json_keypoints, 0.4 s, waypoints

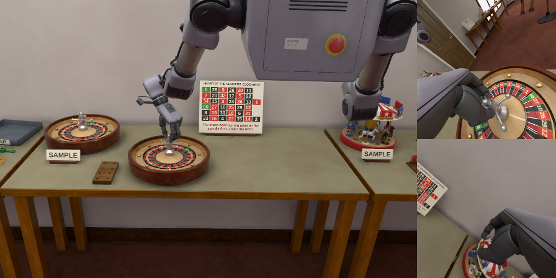R 533 -330 439, 15 -14 -98, 99 -3 16, 10, tips 15 29 124, 22 64 126, 5 44 74, -11 40 66, -27 38 59. L 449 364 132, 0 -1 -100, 68 73 0, 16, tips 15 -30 124, 22 -63 125, 5 -61 125, -12 -42 56, -28 -40 51. Base. Camera -889 249 764, 90 -3 -43, -2 -100 3
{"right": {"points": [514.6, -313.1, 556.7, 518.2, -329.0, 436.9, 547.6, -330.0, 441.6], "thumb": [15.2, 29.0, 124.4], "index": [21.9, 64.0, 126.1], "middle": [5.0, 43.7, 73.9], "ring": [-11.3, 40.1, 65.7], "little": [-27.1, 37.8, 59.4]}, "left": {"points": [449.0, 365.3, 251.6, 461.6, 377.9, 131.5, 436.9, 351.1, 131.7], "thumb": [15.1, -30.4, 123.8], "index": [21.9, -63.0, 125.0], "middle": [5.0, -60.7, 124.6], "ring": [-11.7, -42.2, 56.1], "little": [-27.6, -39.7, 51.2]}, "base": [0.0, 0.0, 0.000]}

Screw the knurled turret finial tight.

{"right": {"points": [514.1, -313.2, 556.5, 517.6, -328.9, 436.7, 547.0, -329.9, 441.4]}, "left": {"points": [447.5, 365.6, 251.4, 455.6, 373.1, 131.4, 439.9, 357.9, 131.4], "thumb": [17.8, -57.2, 113.2], "index": [20.9, -49.2, 120.3], "middle": [5.0, -50.0, 119.0], "ring": [-11.6, -42.3, 56.1], "little": [-27.4, -39.8, 51.1]}, "base": [0.1, 0.2, 0.000]}
